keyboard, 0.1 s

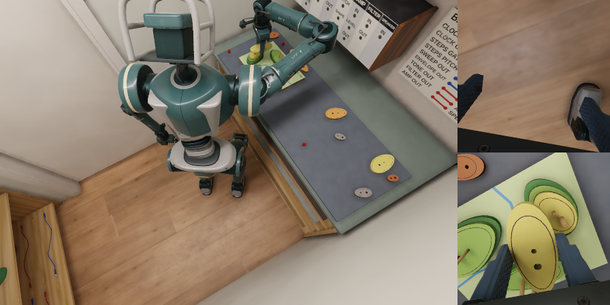R 85 846 909, 0 100 0, -25 0 97, 48. L -541 1433 670, -1 100 0, 100 1 -9, 110. Base. Camera 1773, -8 92 38, 100 8 0

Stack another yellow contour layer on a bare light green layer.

R> d14 w1 e11 x11
